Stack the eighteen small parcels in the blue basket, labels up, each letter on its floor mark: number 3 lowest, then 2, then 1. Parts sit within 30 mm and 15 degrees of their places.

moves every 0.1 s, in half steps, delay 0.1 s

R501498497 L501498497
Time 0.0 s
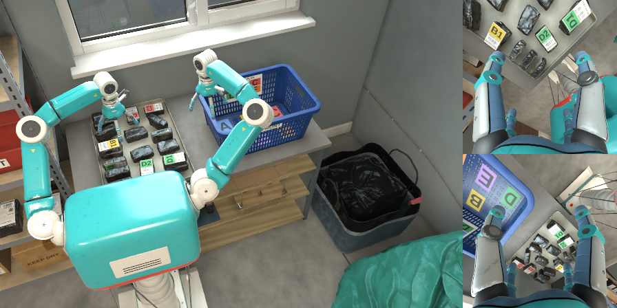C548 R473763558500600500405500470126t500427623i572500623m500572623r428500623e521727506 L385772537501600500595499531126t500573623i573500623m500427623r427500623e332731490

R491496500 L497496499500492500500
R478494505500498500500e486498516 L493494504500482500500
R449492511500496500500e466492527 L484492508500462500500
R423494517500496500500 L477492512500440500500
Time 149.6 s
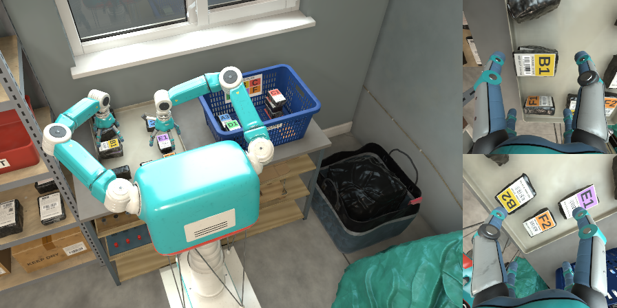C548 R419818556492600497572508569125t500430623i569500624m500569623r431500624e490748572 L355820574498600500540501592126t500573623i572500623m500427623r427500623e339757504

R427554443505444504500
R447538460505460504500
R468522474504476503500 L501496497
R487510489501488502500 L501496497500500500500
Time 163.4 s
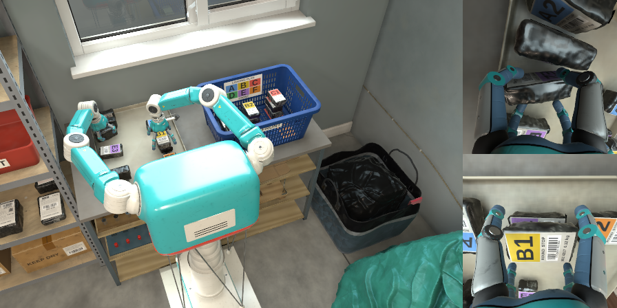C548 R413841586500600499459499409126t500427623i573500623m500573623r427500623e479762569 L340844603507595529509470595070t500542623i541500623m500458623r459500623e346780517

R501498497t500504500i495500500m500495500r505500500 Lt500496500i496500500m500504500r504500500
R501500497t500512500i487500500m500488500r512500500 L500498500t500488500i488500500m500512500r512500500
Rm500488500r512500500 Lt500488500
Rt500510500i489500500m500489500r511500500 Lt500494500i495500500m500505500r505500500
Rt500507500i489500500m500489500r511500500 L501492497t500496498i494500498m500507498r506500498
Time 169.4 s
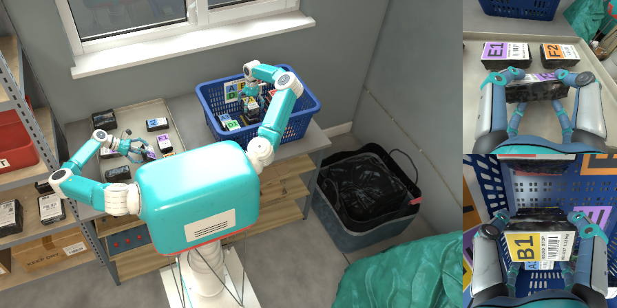C548 R521827636498600499459499409120t500432624i565500623m500565624r436500624e557753576 L394845568585551508548429448074t500543623i543500623m500456623r457500623e332807493

R501456497i502500500 L487488493t500522500i523500500m500477499r477500500
R501462497t500501500 L476478488m500486500
R502474499 L461464486500500504500i508500500e483468484
L449446488499500512500m500498500r498500500e479450486
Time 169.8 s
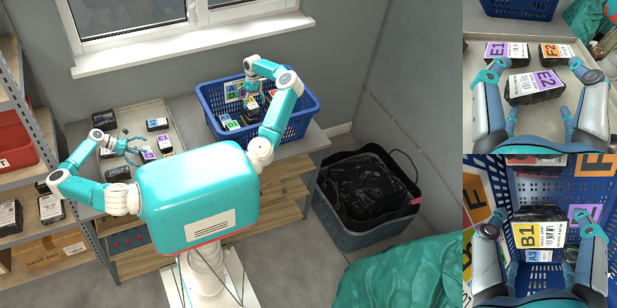C548 R521820636498600499459499409123t500432623i568500623m500568623r433500623e558751575 L388841566585552508548429448118t500565623i565500623m500434623r435500623e330803491

L440436497498502526500t500501500e483434498
L431442511496502545500m500501500e492422515
L425456525498502564500
L418474534496504579500
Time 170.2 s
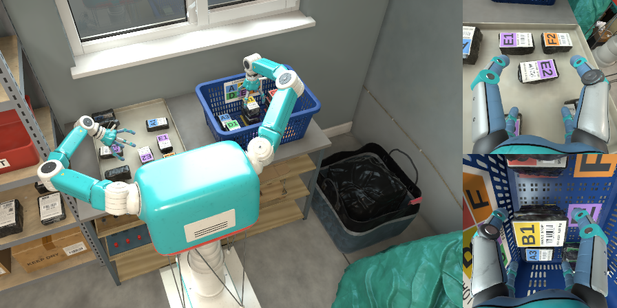C548 R521820636498600499459499409122t500432623i568500623m500568623r433500623e558751575 L373830568564576506568447449118t500566623i566500623m500434623r434500623e328787493

L417486536494504584500
L422494536493504582500
L436500529495504568500
L457502520497502547500
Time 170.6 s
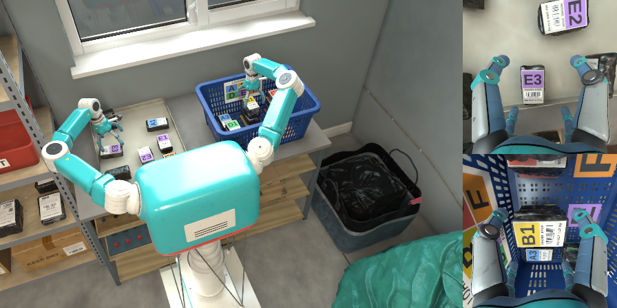C548 R521820636498600499459499409122t500432623i568500623m500568623r433500623e558751575 L355829576512599501585490448118t500566623i566500623m500434623r434500623e335775504

L476502510500502525500
hold
L499498498499500503500
hold
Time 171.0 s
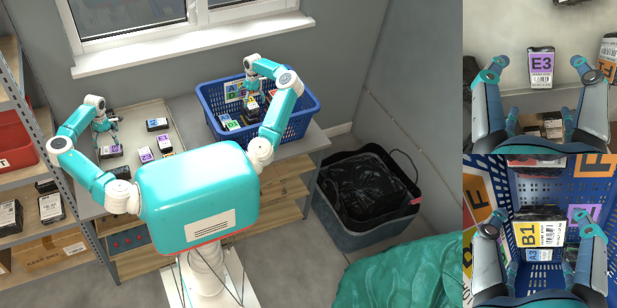C548 R521820636498600499459499409122t500432623i568500623m500568623r433500623e558751575 L351830577500600500585500447118t500566623i566500623m500434623r434500623e337774506

hold
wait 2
L504500498
hold
hold
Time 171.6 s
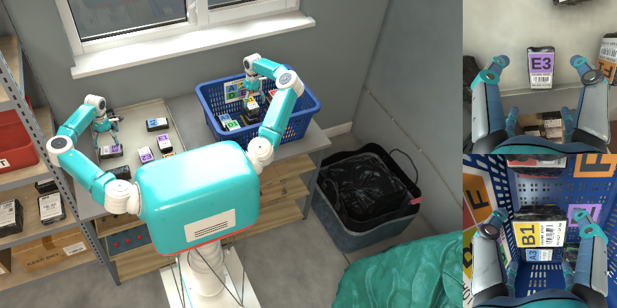C548 R521820636498600499459499409122t500432623i568500623m500568623r433500623e558751575 L352830577500600500585500447118t500566623i566500623m500434623r434500623e337774506

hold
L501512497
L502530495500498500500
L502552495
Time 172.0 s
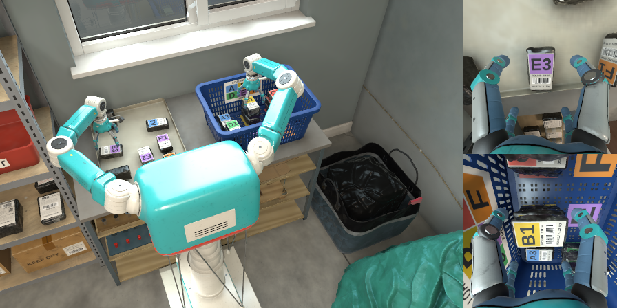C548 R521820636498600499459499409122t500432623i568500623m500568623r433500623e558751575 L352834577500600499585500448118t500566623i566500623m500434623r434500623e336776506

L502568495502498499500
L502568495
L500558496500498500500
L501538497
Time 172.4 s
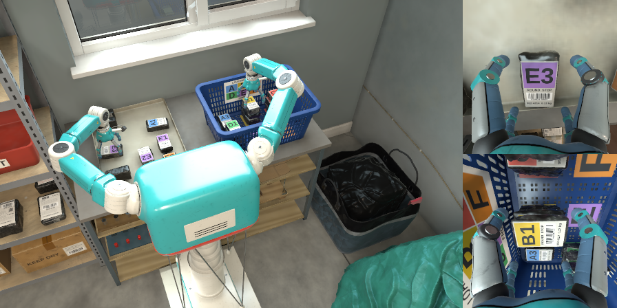C548 R521820636498600499459499409122t500432623i568500623m500568623r433500623e558751575 L352848576500600500586500449118t500566623i566500623m500434623r434500623e336783506

L502522499
hold
hold
hold
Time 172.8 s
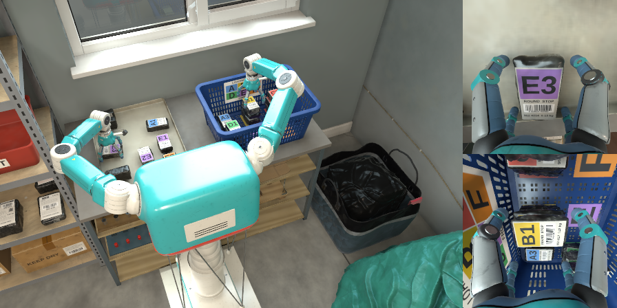C548 R521820636498600499459499409122t500432623i568500623m500568623r433500623e558751575 L352851576500600500586500449118t500566623i566500623m500434623r434500623e336784506

hold
hold
L500496500
hold
L499496498
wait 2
L502498499t500496500i496500500m500504500r504500500
